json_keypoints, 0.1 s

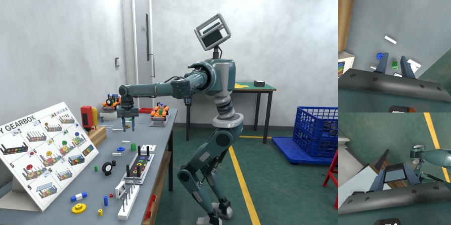R 324 -248 874, 1 0 -100, -100 0 -1, 51. L 317 553 893, -1 0 -100, -78 -62 0, 34. Base. Camera -402 1417 1298, 46 -84 -27, -88 -48 -1
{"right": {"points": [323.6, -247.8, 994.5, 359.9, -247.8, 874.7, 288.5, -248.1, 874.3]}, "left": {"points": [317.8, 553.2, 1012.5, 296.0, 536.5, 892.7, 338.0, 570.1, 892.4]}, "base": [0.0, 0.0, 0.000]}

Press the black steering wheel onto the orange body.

{"right": {"points": [323.1, -247.9, 994.6, 354.8, -248.0, 874.7, 292.8, -248.3, 874.4]}, "left": {"points": [317.4, 552.9, 1012.8, 295.8, 536.3, 892.9, 337.8, 569.8, 892.8]}, "base": [-11.5, 16.5, -0.122]}
